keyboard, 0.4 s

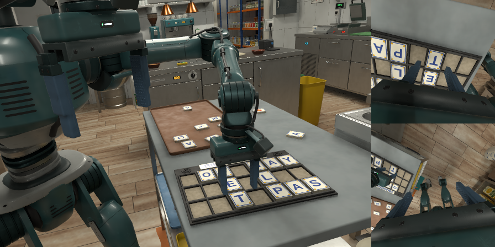R -108 102 337, 0 100 0, -59 0 -81, 110. L 88 360 519, 0 100 0, -98 0 -19, 60. Base. Camera 404, -3 36 93, 100 9 0

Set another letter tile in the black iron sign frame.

L> d5 r11 w76 q3
